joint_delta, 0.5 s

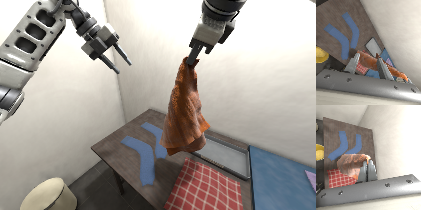R joints 117 20 -70 90 -97 92 -10, 484 -6 1359, 62 25 -74, 78 -21 58, 3. L joints 100 47 -52 80 -83 100 55, 518 241 1326, 41 -44 -80, 16 -83 53, 50. Torso joints 483. Base. Head 12 28. Camera 129 19 1384, 86 18 -47, 21 -98 0

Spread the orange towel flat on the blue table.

R501495500495499500498497 L382592537591561390637500 B500500500
